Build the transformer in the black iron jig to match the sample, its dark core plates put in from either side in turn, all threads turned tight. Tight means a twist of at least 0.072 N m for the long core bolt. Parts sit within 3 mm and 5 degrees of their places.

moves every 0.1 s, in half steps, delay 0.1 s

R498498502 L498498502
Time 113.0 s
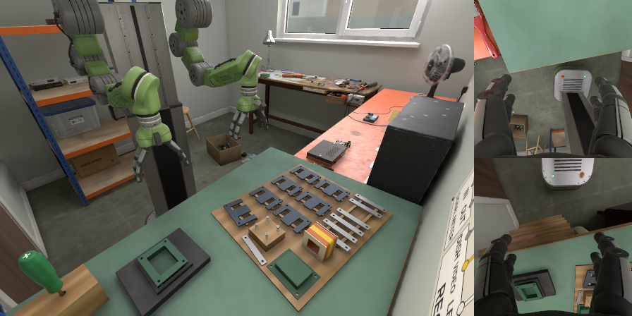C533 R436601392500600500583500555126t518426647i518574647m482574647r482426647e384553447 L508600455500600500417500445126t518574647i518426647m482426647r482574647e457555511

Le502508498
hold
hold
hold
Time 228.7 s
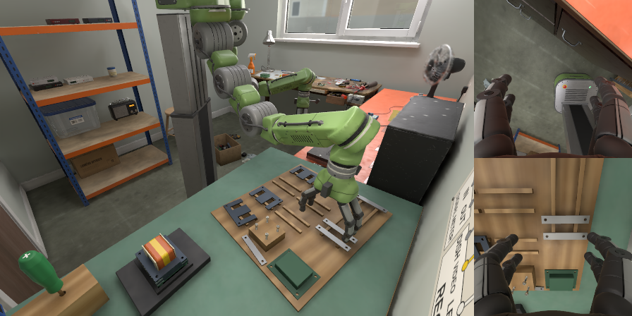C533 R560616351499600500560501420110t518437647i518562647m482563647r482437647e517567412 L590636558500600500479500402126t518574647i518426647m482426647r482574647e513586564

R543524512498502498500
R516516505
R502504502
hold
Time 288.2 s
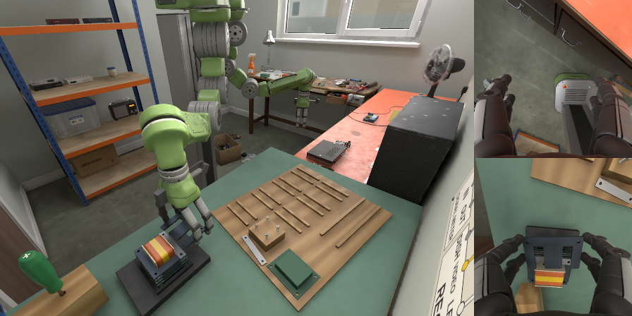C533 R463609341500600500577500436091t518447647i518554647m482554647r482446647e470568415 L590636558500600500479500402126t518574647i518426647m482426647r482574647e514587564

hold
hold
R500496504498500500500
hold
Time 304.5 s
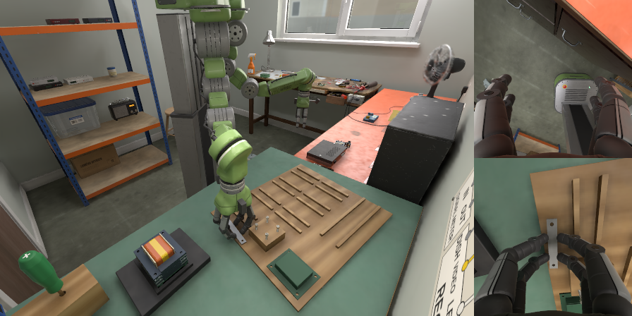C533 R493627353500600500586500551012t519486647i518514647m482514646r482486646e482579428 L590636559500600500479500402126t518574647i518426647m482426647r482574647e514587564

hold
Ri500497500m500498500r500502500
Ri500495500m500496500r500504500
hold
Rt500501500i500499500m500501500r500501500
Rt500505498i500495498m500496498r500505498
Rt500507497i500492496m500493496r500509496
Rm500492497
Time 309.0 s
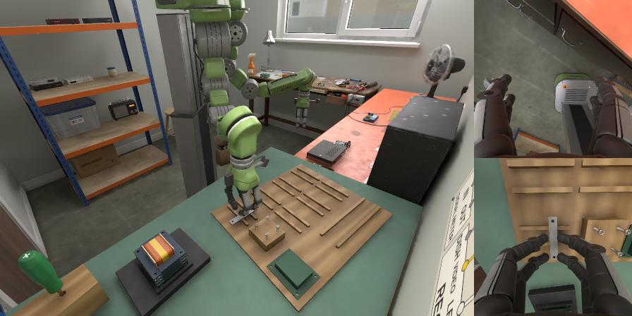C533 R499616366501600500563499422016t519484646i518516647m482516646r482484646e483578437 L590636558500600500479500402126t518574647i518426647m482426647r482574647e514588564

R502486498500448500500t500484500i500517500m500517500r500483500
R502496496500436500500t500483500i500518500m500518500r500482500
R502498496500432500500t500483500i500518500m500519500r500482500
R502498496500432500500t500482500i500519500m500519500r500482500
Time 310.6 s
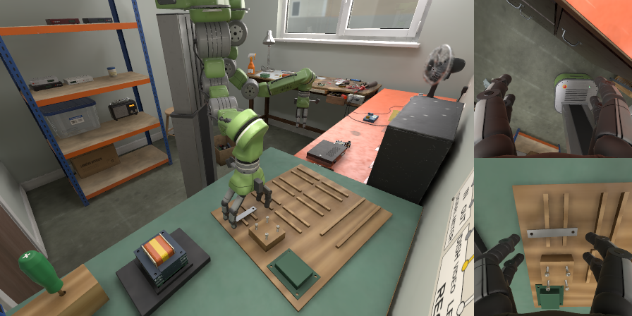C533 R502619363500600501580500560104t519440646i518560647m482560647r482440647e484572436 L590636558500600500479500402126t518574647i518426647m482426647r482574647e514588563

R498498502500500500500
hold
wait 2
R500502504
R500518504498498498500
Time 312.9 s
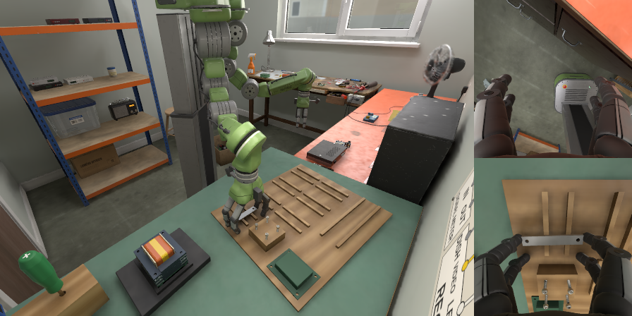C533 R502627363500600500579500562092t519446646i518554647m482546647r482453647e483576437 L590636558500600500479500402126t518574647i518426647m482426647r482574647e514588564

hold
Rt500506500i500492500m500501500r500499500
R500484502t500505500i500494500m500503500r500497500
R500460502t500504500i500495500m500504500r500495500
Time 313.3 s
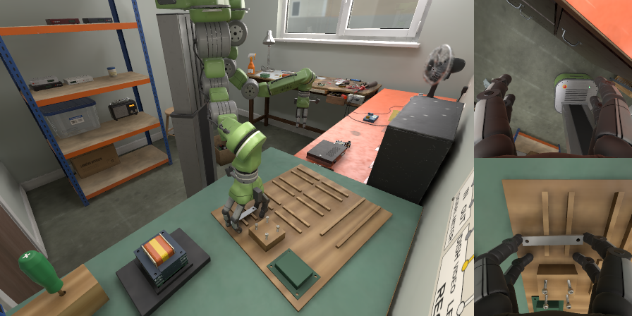C533 R502627363500600500579500562092t519446646i518554646m482542647r482456647e483576437 L590636558500600500479500402126t518574647i518426647m482426647r482574647e514588563

R490430495500506500500t500503501i500495501m500504500r500496500
R475404484500516500500t500502501i500496501r500496500
R453402468500530500500m500503500
R426424447500548500500
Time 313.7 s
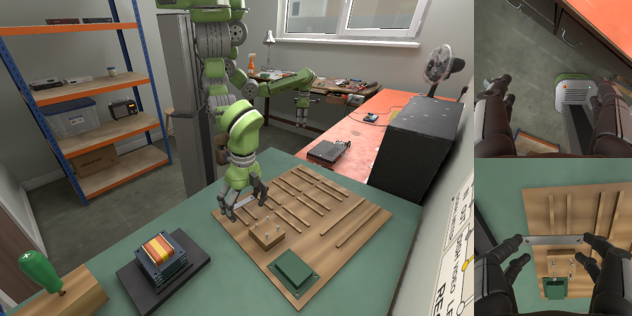C533 R497609359500600500586500552093t519445647i518554647m482547647r482451647e483567432 L590636559500600500479500402126t518574647i518426647m482426647r482574647e514588563

R406456431502562500500i500497500m500502500
R396482424502568500500r500499500
R394496424500570500500t500502500
R394502424498570502500
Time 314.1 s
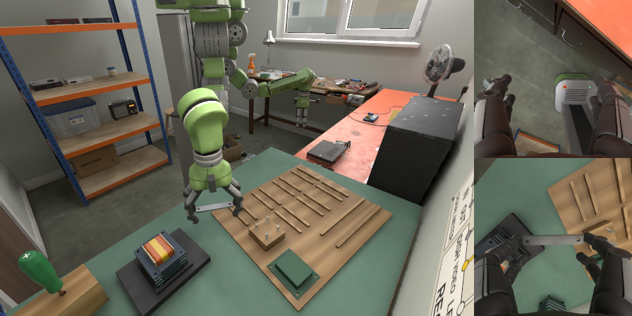C533 R479603346501600501599499512093t519446647i518555647m482548647r482451647e478562421 L590636558500600500479500402126t518574647i518426647m482426647r482574647e514588564

R394502426498570502500t500503500i500494500m500498500r500501500
R392502426498570502500t500505500i500493500m500497500r500503500
R394502426498568502500m500496500
R400502429496566502500m500498500
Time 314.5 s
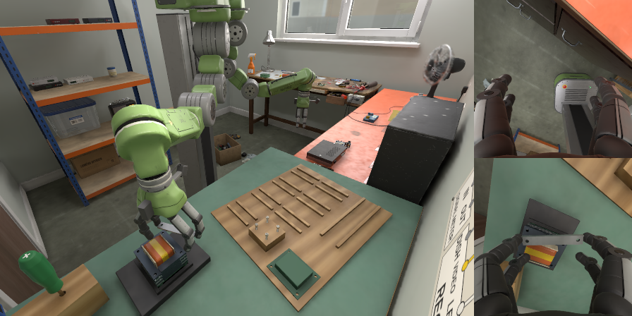C533 R456604329501600502592500461092t519446647i518554646m482546647r482452647e468558405 L590636558500600500479500402126t518574647i518426647m482426647r482574647e514588564

R419508442496556502500t500503500i500495501m500501500r500499500
R447516463496536502500i500496501
R474518482496518502500m500502500r500498500
R491508493496508500500t500502500i500496500m500502500r500498500
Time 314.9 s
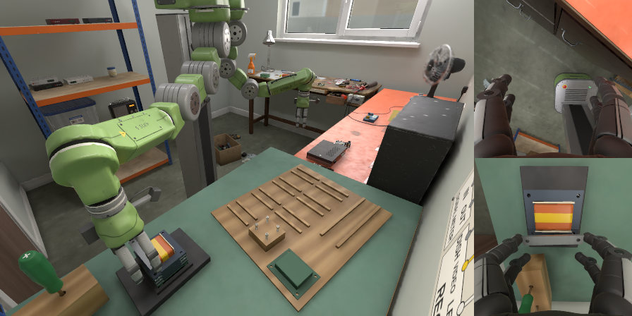C533 R441607318501600502573501432093t519446646i518555647m482546647r482452647e458549393 L589636558500600500479500402126t518574647i518426647m482426647r482574647e514588564

R498500500496502500500m500502500
Ri500497500
Rr500499500
R500510502m500501500
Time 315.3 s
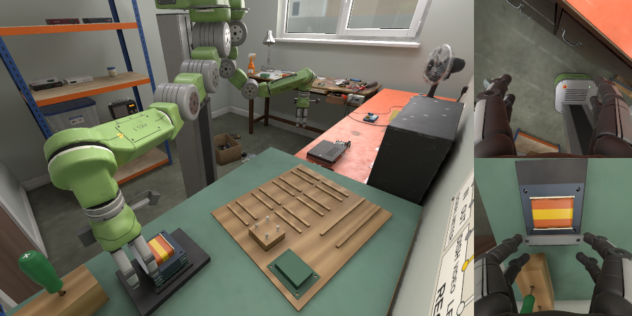C533 R440608318501600500572500430093t519445646i518554646m482548647r482451647e458549393 L590636559500600500479500402126t518574647i518426647m482426647r482574647e514588564

R502530504
R503534506
R505524507t500503501i500495501m500499500r500501500
R503512506t500504501i500494501m500497500r500502500
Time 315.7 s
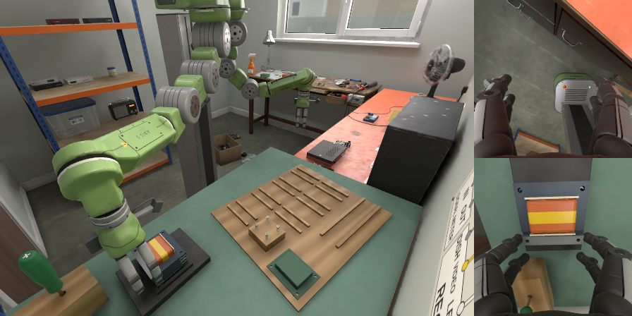C533 R441614318501600500572500430093t519446646i518555646m482548647r482450647e458551393 L590636558500600500479500402126t518574647i518426647m482426647r482574647e514588564

Rt500505501i500493501r500503500
Rt500506500m500497500r500503500
Rt500505500i500494500
Rt500504500i500495500m500501500r500499500
R500498504t500503500i500496500m500502500r500498500
R500494504m500503500
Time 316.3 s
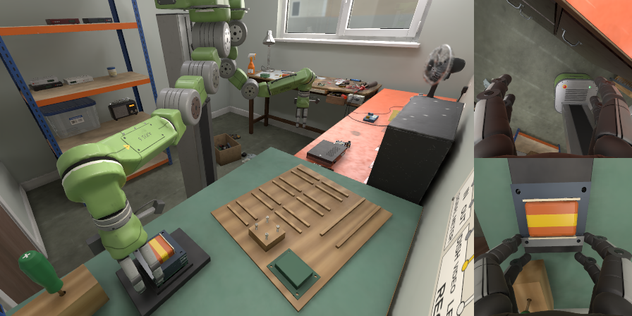C533 R441615318501600500572500430092t519446646i518554646m482546647r482453647e458552394 L589636558500600500479500402126t518574647i518426647m482426647r482574647e514588564

R502492504t500502500i500497500r500498500
R504492504
Rm500501500r500498500
R502498504
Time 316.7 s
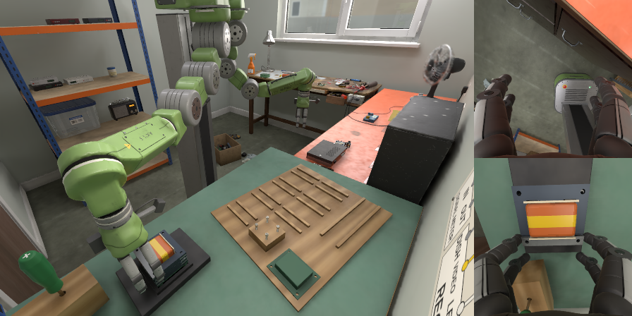C533 R442614319501600500572500430093t519445646i518554646m482548647r482451647e459553394 L590636558500600500479500402126t518574647i518426647m482426647r482574647e514588564

R500498504
Rm500501500
hold
hold
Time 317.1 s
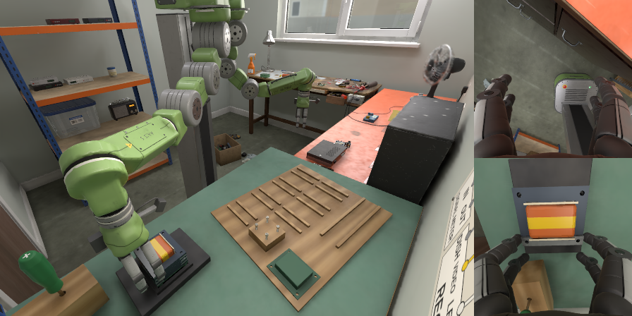C533 R442614319501600500572500431093t519445646i518554646m482548647r482450647e459553394 L590636558500600500479500402126t518574647i518426647m482426647r482574647e514588564

R500500504t500504501i500495501m500498500r500502500
R498502504t500505501i500494501m500496500r500504500
Rt500506501i500493501
Rt500505500
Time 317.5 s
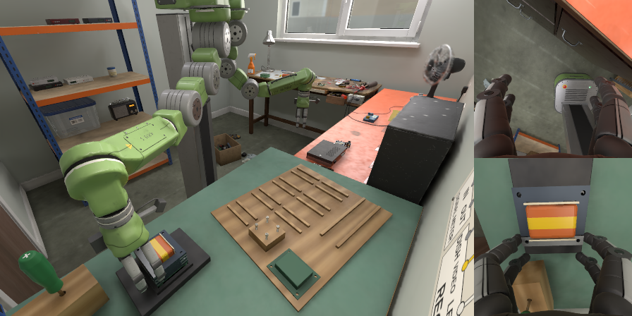C533 R442614319501600500572500430092t519446647i518554647m482546647r482452647e459553394 L590636558500600500479500402126t518574647i518426647m482426647r482574647e514588564

Rt500504500i500494500m500501500r500499500
Rt500503500i500495500
Ri500496500m500502500r500498500
Rt500502500i500497500
Rt500501500i500499500m500499500r500501500
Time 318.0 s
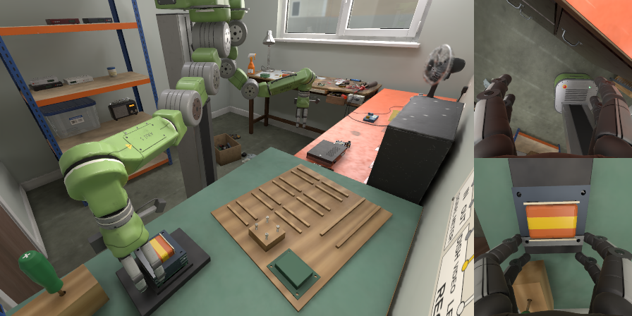C533 R442614319501600500572500430093t519445646i518554646m482547647r482452647e459553394 L590636558500600500479500402126t518574647i518426647m482426647r482574647e514588564

Rt500499500i500501500m500499500r500501500
Rt500499500m500501500r500499500
Rt500498500i500502500m500502500r500498500
Rt500497500i500502500m500503500r500497500
Rt500495500i500505500m500508500r500492500
Rt500492500i500510500m500515500r500487500
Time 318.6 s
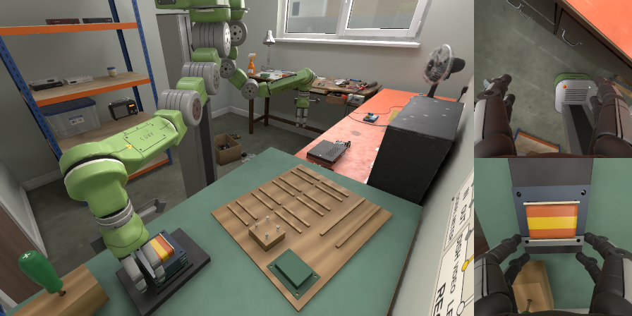C533 R442614319501600500572500430097t519443646i518556646m482548647r482451647e459553394 L590636558500600500479500402126t518574647i518426647m482426647r482574647e514588564

Rt500495500i500507500
Ri500503500
Ri500499500
hold
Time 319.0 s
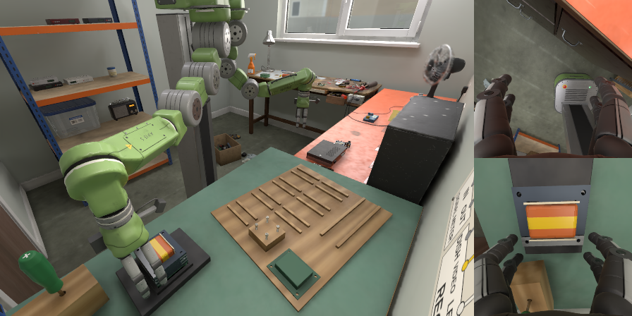C533 R442614319501600500572500430112t519436646i518564646m482562647r482438647e459553394 L590636558500600500479500402126t518574647i518426647m482426647r482574647e514588564

R500494504
R502474504t500501500
R508452503
R534442503
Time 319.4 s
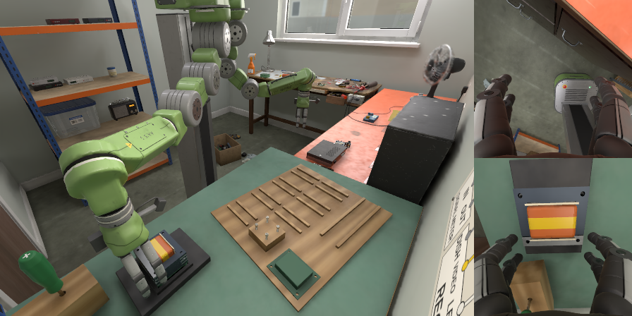C533 R442612319501600500572500430111t519437646i518563646m482562647r482438647e459553394 L590636558500600500479500402126t518574647i518426647m482426647r482574647e514588564

R568448506500504500500e536488503 Le500502500
R600472509502506500500
R616496510502506500500
R622510509502506500500
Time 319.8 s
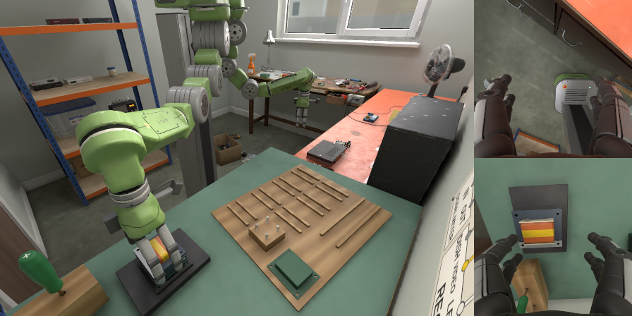C533 R455602320501600500570499429110t519437646i518563646m482562647r482438647e466552395 L590635559500600500479500402126t518574647i518426647m482426647r482574647e514588564

R620508507500506500500
R620510511500508500500
R620508511500508498500
R620508511500506498500
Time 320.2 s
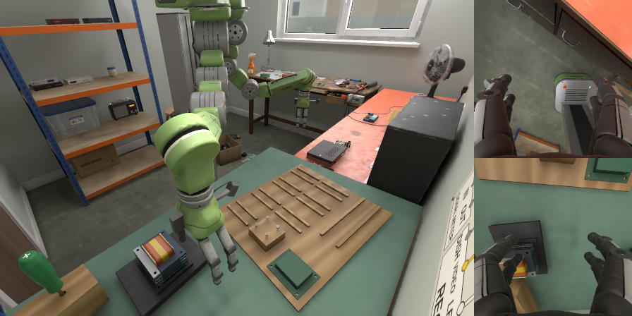C533 R482605321500600500566500425110t519437646i518563646m482562647r482438647e479556397 L590636558500600500479500402126t518574647i518426647m482426647r482574647e514588564

R618508509500506498500
R618508509498506498500
R618510509498506500500
R606522510500506500500
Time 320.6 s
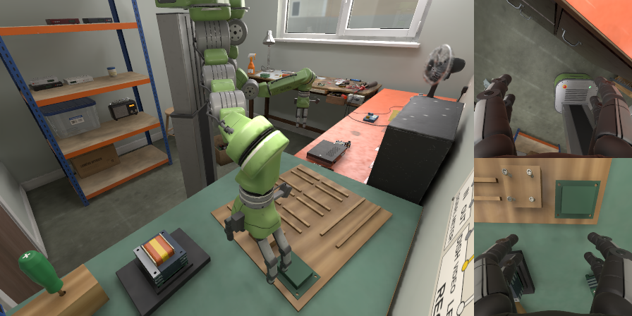C533 R511608323500600500562500422110t519437646i518563646m482562647r482438647e495555397 L590636558500600500479500402126t518574647i518426647m482426647r482574647e514588564

R588536508498506498500
R554544505
R522540504
R502524502
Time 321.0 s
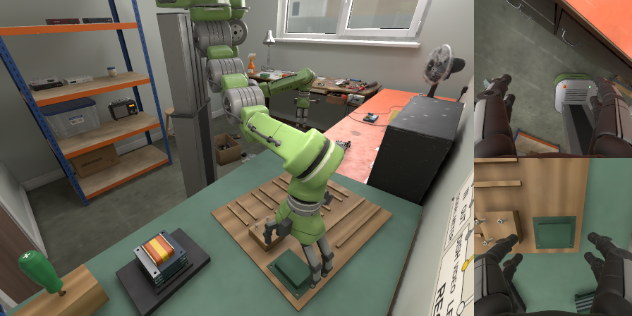C533 R527615323500600500559501419110t519437646i518563646m482562647r482438647e501553396 L590636558500600500479500402126t518574647i518426647m482426647r482574647e514588564

hold
hold
hold
R498498504500500500500t500503500i500497500m500498499r500502499
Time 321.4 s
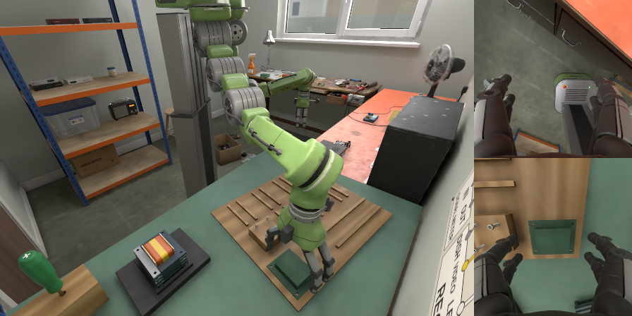C533 R528618323501600500559500420110t519437646i518563646m482562647r482438647e501554396 L589636558500600500479500402126t518574647i518426647m482426647r482574647e514588564

Rt500509500i500491500m500492499r500507499
Rt500512500i500487500m500488500r500511500
R498496502i500488500m500489500r500511500
Rt500506500i500494500m500494500r500506500
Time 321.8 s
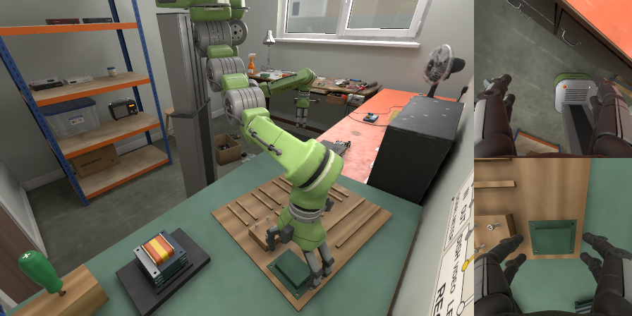C533 R528618323500600500559500420086t519449646i518551646m482552646r482448647e501554396 L590636558500600500479500402126t518574647i518426647m482426647r482574647e514588564

Rt500498500m500498500r500502500
Rt500498500i500492500m500492500r500508500
Rt500497500i500499500m500499500r500502500
Rt500504500
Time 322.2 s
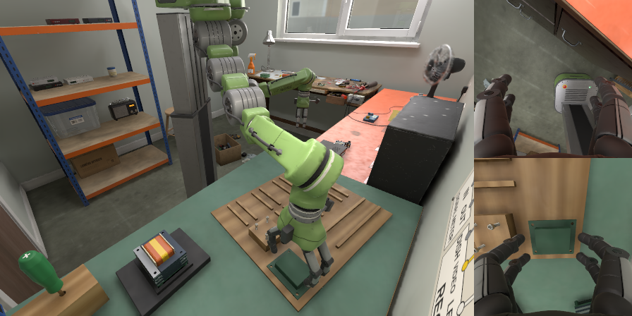C533 R528618323500600500559500420082t519448646i518546646m482546646r482454646e501554396 L590636558500600500479500402126t518574647i518426647m482426647r482574647e514588564

hold
R498502504i500501500m500501500
R498518504r500499500
R498534504
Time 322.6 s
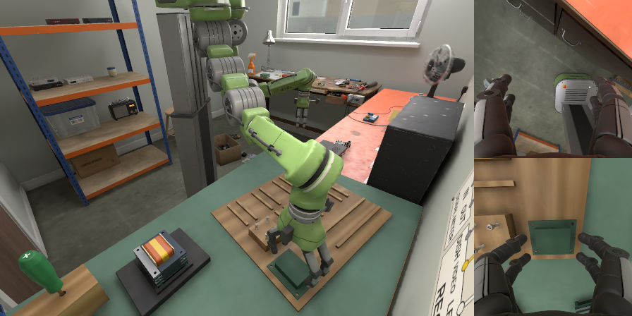C533 R528620323500600500559500420080t519452646i518548646m482548646r482453646e501554396 L590636558500600500479500402126t518574647i518426647m482426647r482574647e514588564

R498534502
R498524502
R498512502500500500500
R498502504
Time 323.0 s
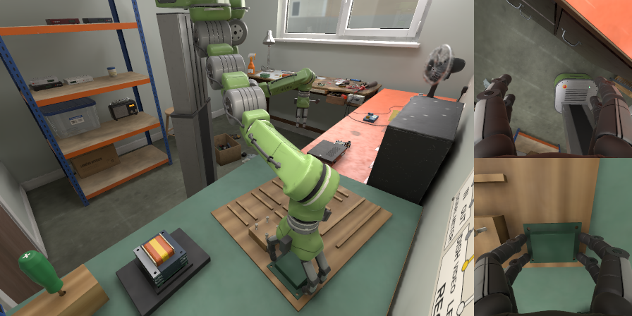C533 R527626323500600501559500420080t519452646i518548646m482548646r482452646e501553396 L590636558500600500479500402126t518574647i518426647m482426647r482574647e514588564

hold
hold
Rt500503500i500497500m500497500r500503500
Rt500508500i500491500m500491500r500509500
Rt500501500i500498500m500498500r500502500
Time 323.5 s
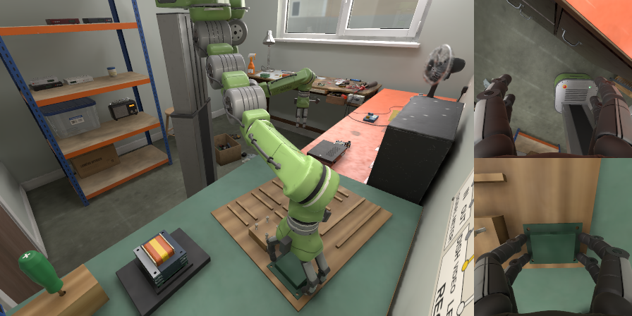C533 R527626323500600501559500420079t519453646i518547646m482547646r482453646e502553395 L590636558500600500479500402126t518574647i518426647m482426647r482574647e514588564

Rt500504500i500492500m500492500r500508500
Rt500502500i500498500m500498500r500502500
Rt500505500i500495500m500495500r500505500
Rt500505500i500501500m500501500r500501500
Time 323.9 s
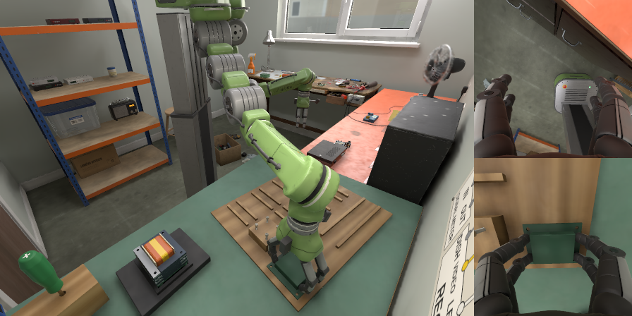C533 R527626323500600501559500420067t519458647i518541647m482541646r482459647e502553395 L590636558500600500479500402126t518574647i518426647m482426647r482574647e514588564

Rt500503500i500494500m500494500r500506500
Rt500508499i500485498m500485498r500514498
Rt500513498i500477496m500477496r500522496
Rt500514498i500478496m500478496r500522496
hold
R498492504
R498470504
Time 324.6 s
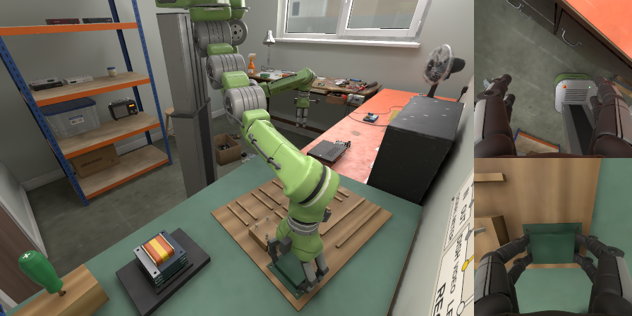C533 R527626323500600501559500420063t519460647i518539646m482539646r482460646e502553395 L590636558500600500479500402126t518574647i518426647m482426647r482574647e514588564

R492444503
R470420503500498500500
R443410507500496500500
R411426508500494500500
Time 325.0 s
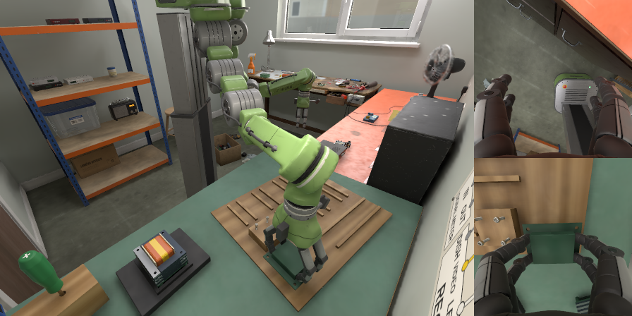C533 R522611323500600500561499420063t519460647i518539646m482539646r482460646e498556397 L590636558500600500479500402126t518574647i518426647m482426647r482574647e514588564

R385454510502494500500
R371476510502494500500
R369484510502492502500
R369486508502492502500
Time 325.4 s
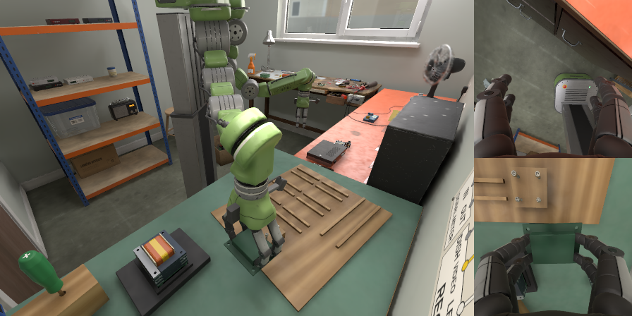C533 R499605325501600499564499423063t519460647i518539646m482539646r482460646e488559399 L589636558500600500479500402126t518574647i518426647m482426647r482574647e514588564

R369484508502492500500
R369484510502492500500
R369486510502492502500
R375486509500492502500
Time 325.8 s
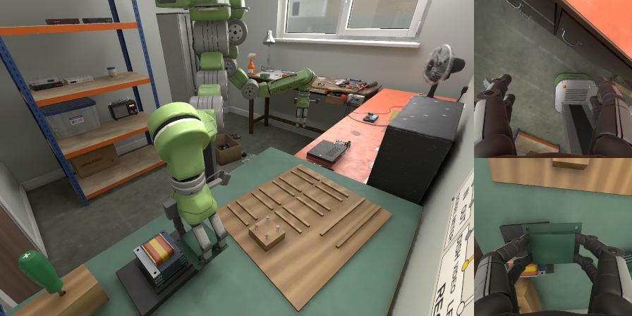C533 R472602326501600500569499427063t519460647i518539646m482539646r482460646e475560401 L590636558500600500479500402126t518574647i518426647m482426647r482574647e514588564

R387490510500494500500
R421506507500496500500
R457522504
R484518503
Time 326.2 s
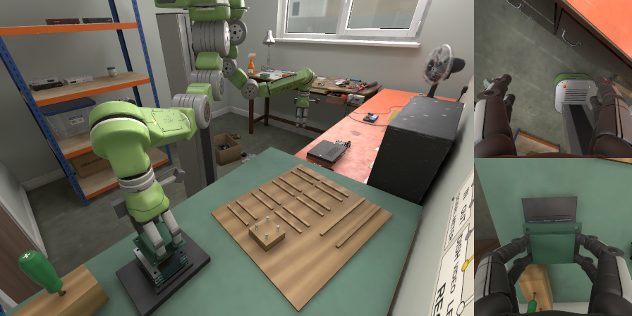C533 R451604328501600500572499430063t519460647i518539646m482539646r482460646e464559401 L589636559500600500479500402126t518574647i518426647m482426647r482574647e514588564

hold
hold
hold
R500504504500500502500 Le504512500
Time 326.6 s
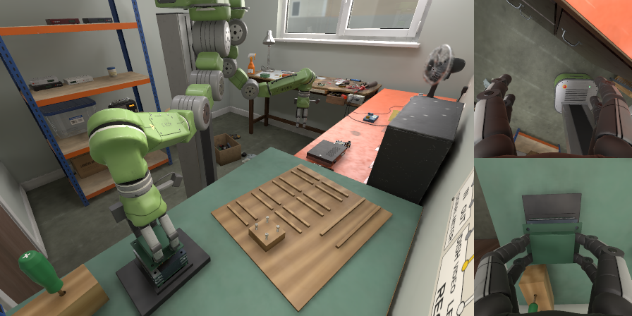C533 R450604328501600500572500430063t519460647i518539646m482539646r482460646e463559402 L590636558500600500479500402126t518574647i518426647m482426647r482574647e514588564

R500512502
R500514502
R498510502
R498516504
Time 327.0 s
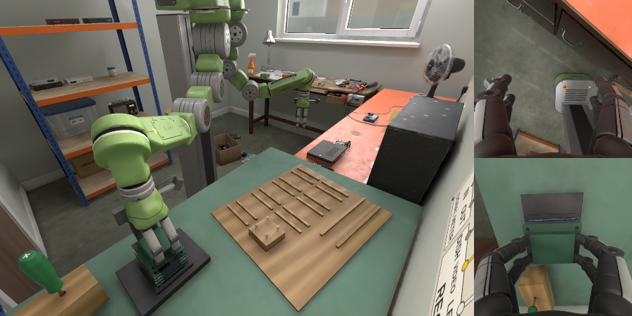C533 R450607328500600500572500430063t519460647i518539646m482539646r482460646e464561402 L590636558500600500479500402126t518574647i518426647m482426647r482574647e514590564

R498518504
hold
hold
R500498502
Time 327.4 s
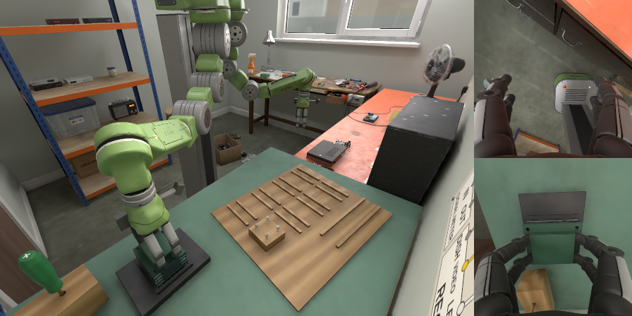C533 R450610328500600500572500430063t519460647i518539646m482539646r482460646e464563402 L590636558500600500479500402126t518574647i518426647m482426647r482574647e514590564

hold
Rt500511499i500484498m500484498r500517498
Rt500504500i500495500m500495500r500506500
Rt500499500i500501500m500501500r500499500
Rt500499500i500501500m500501500r500499500
Rt500498500i500501500m500501500r500498500
Rt500498500i500502500m500502500r500498500
Rt500495500i500506500m500506500r500495500
Rt500490500i500511500m500511500r500490500
Rt500486500i500518500m500515500r500486500
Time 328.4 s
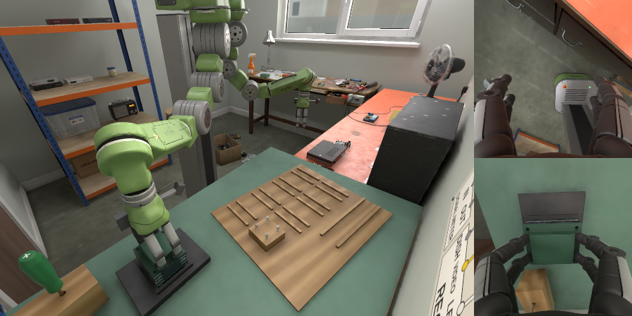C533 R450610328500600500572500430074t519454647i518544647m482545647r482455647e464563402 L590636558500600500479500402126t518574647i518426647m482426647r482574647e514590564

Rt500488500i500517499m500513500r500488500
Ri500508500
Rm500503500
Ri500499500
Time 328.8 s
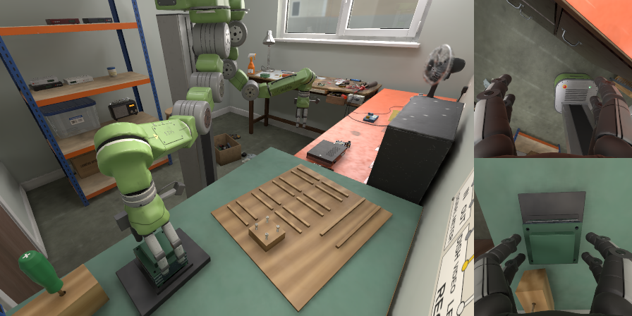C533 R450610328500600500572500430104t519441647i518561646m482559647r482442647e464563402 L590636558500600500479500402126t518574647i518426647m482426647r482574647e514590564

Rr500499500
R498500504i500499500
R498508504
R498514504500500498500
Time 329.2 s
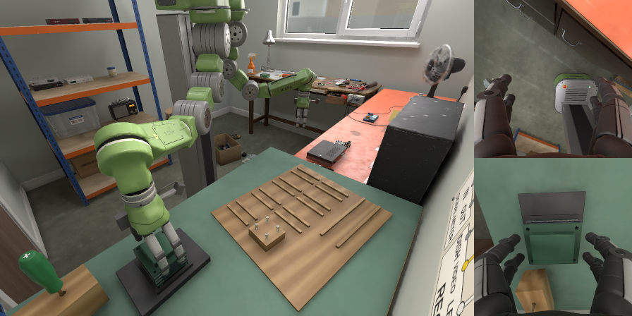C533 R450610328500600500572500430103t519440647i518560647m482559647r482441647e464563402 L590636558500600500479500402126t518574647i518426647m482426647r482574647e514590564

R500510502
hold
hold
hold
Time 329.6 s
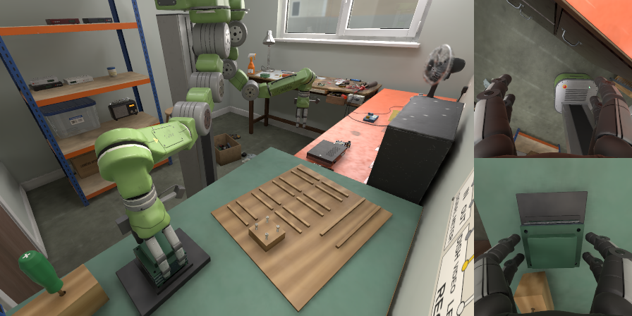C533 R450613328501600500572500430103t519440647i518560647m482559647r482441647e464564402 L590636558500600500479500402126t518574647i518426647m482426647r482574647e514590564

Rt500505500i500495500m500496500r500504500
hold
Ri500495500m500496500r500504500
Rt500502500i500496500m500495500r500504500
Rt500499500i500498500m500498500r500501500
Rt500503501i500492501m500493501r500507501
Rt500504501i500491501m500492501r500509501
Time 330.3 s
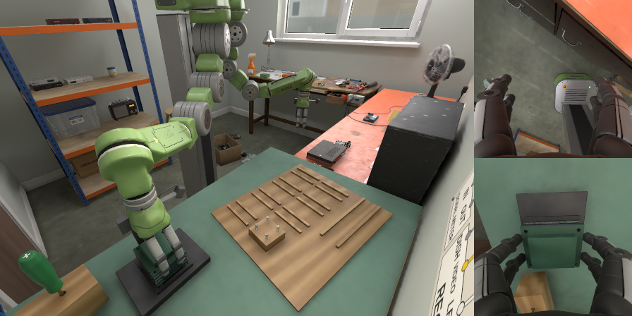C533 R450613328501600500572500430093t519445647i518553647m482554647r482445647e464564402 L590636558500600500479500402126t518574647i518426647m482426647r482574647e514590564

Rm500492501
R498502504t500504500
R498508504
R498514504
R498520504
